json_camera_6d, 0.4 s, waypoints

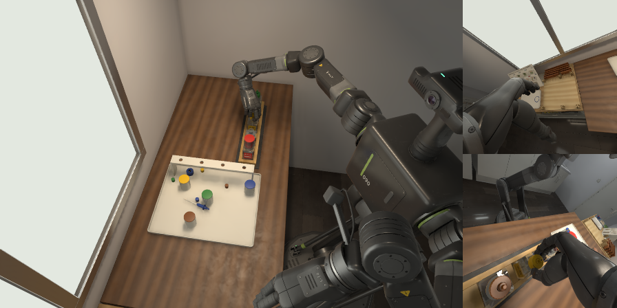R 102 -179 1437, 0 61 79, 41 72 -56, 25, tips 14 25 124, 24 65 126, 7 65 126, -9 40 63, -21 39 57. L 104 254 555, 1 62 79, 96 -23 17, 96, tips 15 12 123, 21 -106 124, 4 -106 125, -13 -107 122, -28 -104 102. Base. Camera 1154, 0 -61 -79
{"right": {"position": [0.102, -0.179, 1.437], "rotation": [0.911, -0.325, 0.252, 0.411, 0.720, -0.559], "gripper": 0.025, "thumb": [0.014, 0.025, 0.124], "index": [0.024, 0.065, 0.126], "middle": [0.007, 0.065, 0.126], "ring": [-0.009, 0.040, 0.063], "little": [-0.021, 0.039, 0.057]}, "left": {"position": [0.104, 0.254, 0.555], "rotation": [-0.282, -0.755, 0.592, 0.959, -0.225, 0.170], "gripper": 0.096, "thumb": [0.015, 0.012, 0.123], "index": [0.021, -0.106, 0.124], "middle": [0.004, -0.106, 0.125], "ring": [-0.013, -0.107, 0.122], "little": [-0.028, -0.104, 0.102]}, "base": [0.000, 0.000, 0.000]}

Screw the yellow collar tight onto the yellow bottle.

{"right": {"position": [0.103, -0.179, 1.438], "rotation": [0.924, 0.300, -0.237, -0.382, 0.731, -0.566], "gripper": 0.009, "thumb": [0.017, 0.041, 0.120], "index": [0.022, 0.055, 0.123], "middle": [0.006, 0.057, 0.122], "ring": [-0.009, 0.040, 0.059], "little": [-0.021, 0.039, 0.054]}, "left": {"position": [0.105, 0.254, 0.555], "rotation": [-0.282, -0.755, 0.592, 0.959, -0.225, 0.170], "gripper": 0.096, "thumb": [0.015, 0.012, 0.123], "index": [0.021, -0.106, 0.124], "middle": [0.004, -0.106, 0.125], "ring": [-0.013, -0.107, 0.122], "little": [-0.028, -0.104, 0.102]}, "base": [0.000, 0.000, 0.000]}
